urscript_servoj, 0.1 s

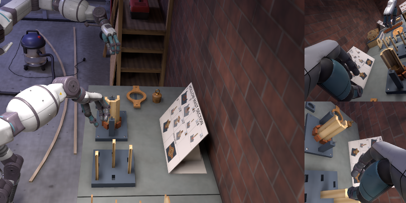R joints 110 65 -91 126 67 -54 2, 640 -193 283, 36 -20 -91, 50 87 1, 26, tips 22 35 153, 30 81 155, 5 81 154. L joints 100 88 -87 104 149 -43 -70, 629 416 303, 28 -41 -87, -49 72 -50, 26, tips 21 -35 153, 30 -81 154, 5 -81 155. Torso joints 521. Base. Camera 821 -1391 1273, 3 81 -59, 100 2 8
servoj([1.9185, 1.1313, -1.5821, 2.2026, 1.1687, -0.9417, 0.0262]) # right
rq_move(198) # right
set_thumb([0.022, 0.035, 0.153]) # right
set_index([0.030, 0.081, 0.155]) # right
set_middle([0.005, 0.081, 0.154]) # right
servoj([1.7463, 1.5315, -1.5215, 1.8067, 2.5957, -0.7538, -1.2153]) # left
rq_move(199) # left
set_thumb([0.021, -0.035, 0.153]) # left
set_index([0.030, -0.081, 0.154]) # left
set_middle([0.005, -0.081, 0.155]) # left
set_torso([0.521])
set_base([0.000, 0.000, 0.0000])

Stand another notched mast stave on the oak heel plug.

servoj([1.9088, 1.1447, -1.5698, 2.2308, 1.0145, -1.0909, 0.3014]) # right
rq_move(199) # right
set_thumb([0.021, 0.035, 0.153]) # right
servoj([1.7468, 1.5316, -1.5212, 1.8069, 2.5946, -0.7540, -1.2142]) # left
set_index([0.030, -0.082, 0.154]) # left
